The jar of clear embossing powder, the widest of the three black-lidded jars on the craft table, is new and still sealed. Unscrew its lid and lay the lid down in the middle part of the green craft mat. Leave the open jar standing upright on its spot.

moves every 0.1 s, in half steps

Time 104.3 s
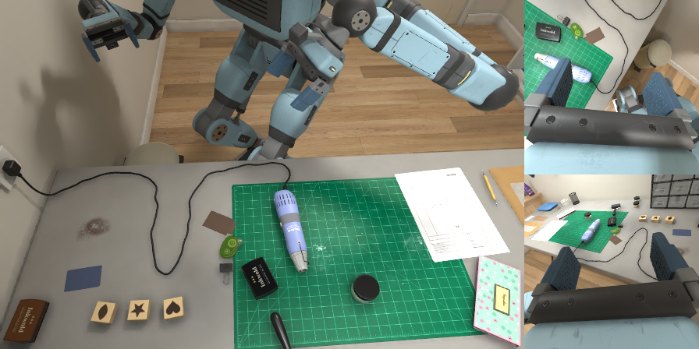C556 R407631435552507415415504448094e391688554 L511615378436573475456492589094e630627395

L500500500500500500483
L503510490501496498500
L505526473505490496500
L511544456508484493500
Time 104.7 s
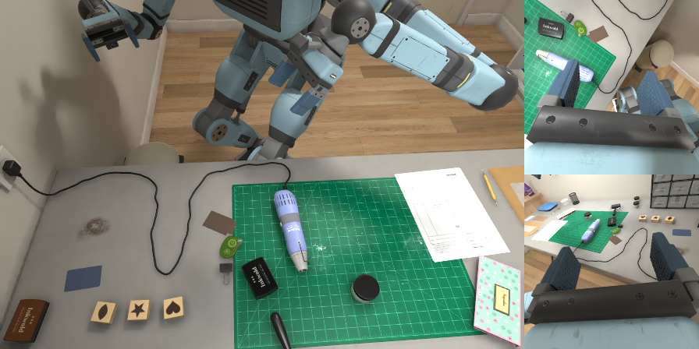C556 R407631435552507415415504448094e391688554 L512619374439575474451491587077e630627395

L516556445510480490500
L524564436511476488500
L530568432512472486500
L537570432511470483500
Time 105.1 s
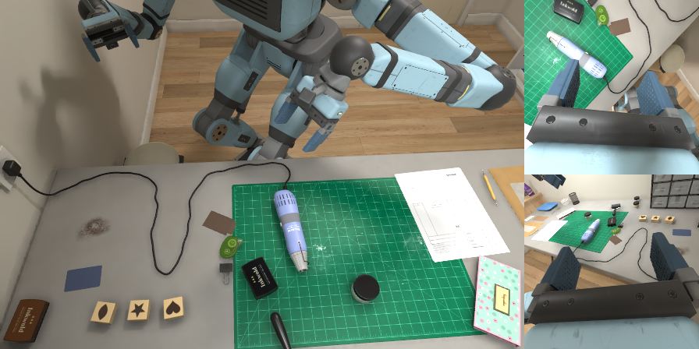C556 R407631435552507415415504448094e391688554 L518634360452583471435489575077e631629397

L544568433511468483500e508494507
L549566435509468484500e509496509
L554564438507468483500
L559564441504468484500
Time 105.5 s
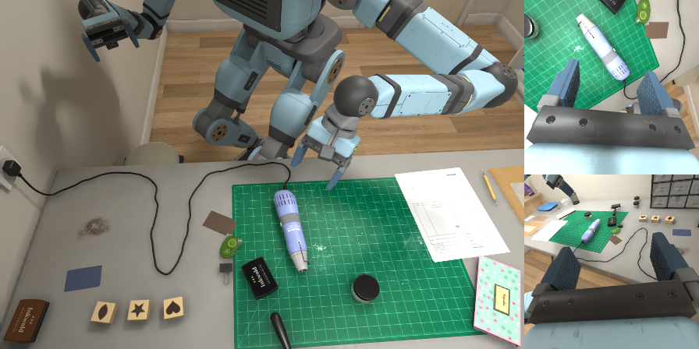C556 R407631435552507415415504448094e391687554 L529648346470590467418493556077e632629399

L564562441503468486500
L566560442500466488500
L569560444497466489500
L568562446493466492500
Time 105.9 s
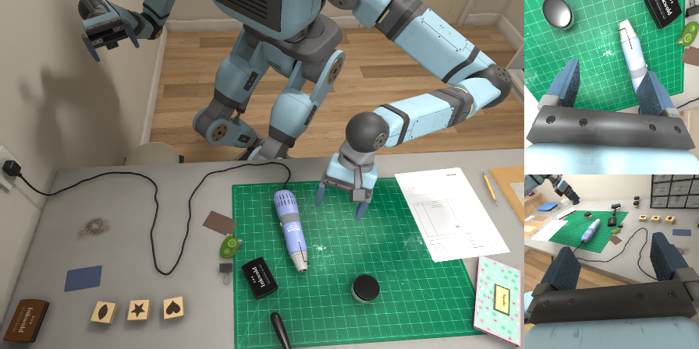C556 R407631435552507415415504448094e391687554 L544662334487591462406500534077e634633403

L568562446491466495500e507522524
L564562446489468499500
L558562447486468501500
L548560449486470501500
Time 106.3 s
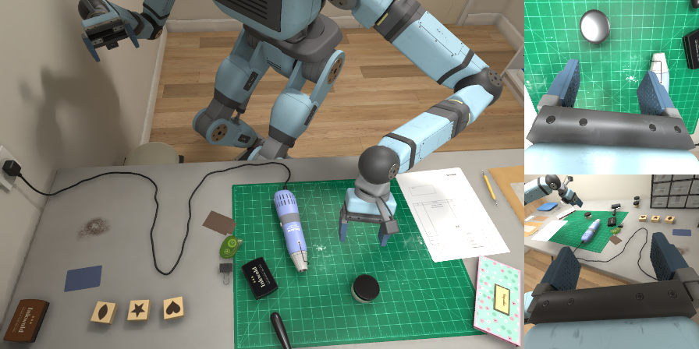C556 R407631435552507415415504448094e391688554 L557676322498588452401503510077e635639409

L537556454486474504500
L526546460488480505500
L517538468491486504500
L509522480494490503500
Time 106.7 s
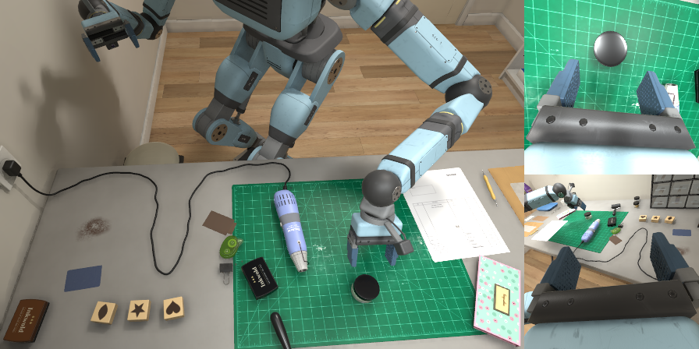C556 R407631435552507415415504448094e391688554 L563686314502584446400500496077e632646411

L502510492
hold
L500498500
hold
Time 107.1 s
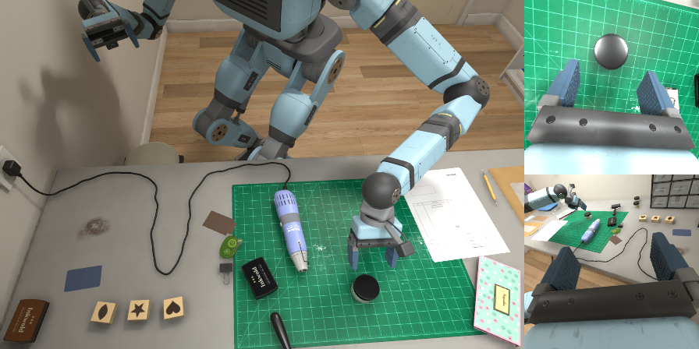C556 R407631435552507415415504448094e391688554 L563686314503584446400500495077e632647411

L500510496
L499526486
L499542477
L499552472
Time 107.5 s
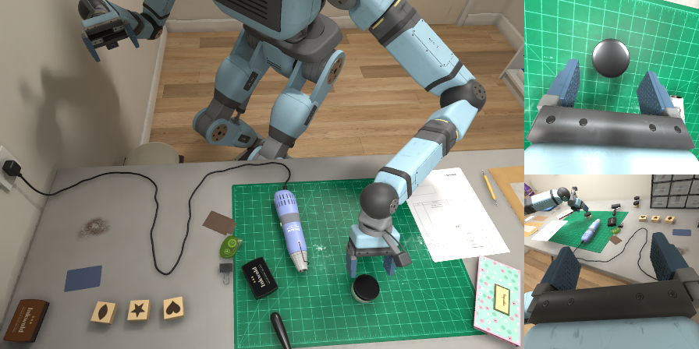C556 R407631435552507415415504448094e391688554 L563693310503584446400500495077e630648409

L499550472
L500544475
L501536478
L501526482
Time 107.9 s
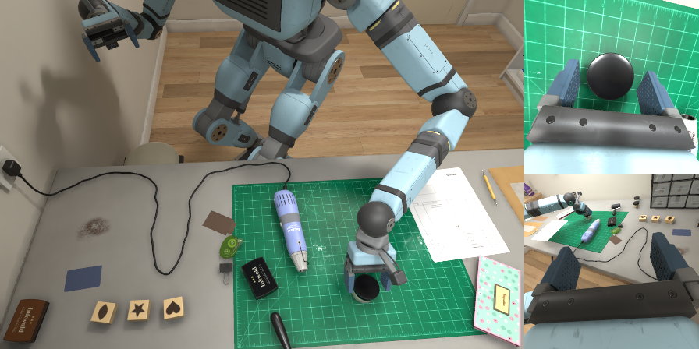C556 R407631435552507415415504448094e391688554 L563702305503584446400500495077e625653407

L501516489
hold
hold
L500500500500500500460
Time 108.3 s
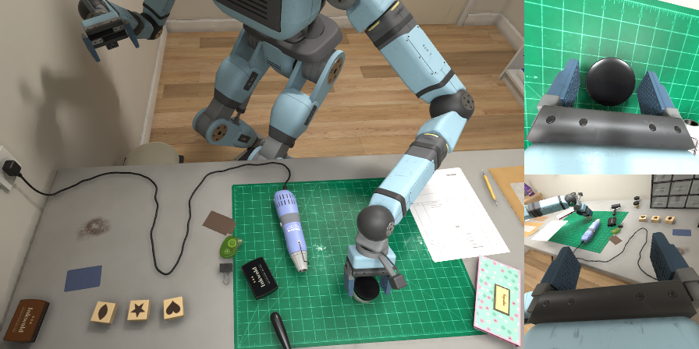C556 R407631435552507415415504448094e391688554 L563704304503584446400500495077e624653407

L500500500500500500460
L500500500500500500460
L500500500500500500490
L500500500500500500490
L500500500500500500490
hold
L500488500
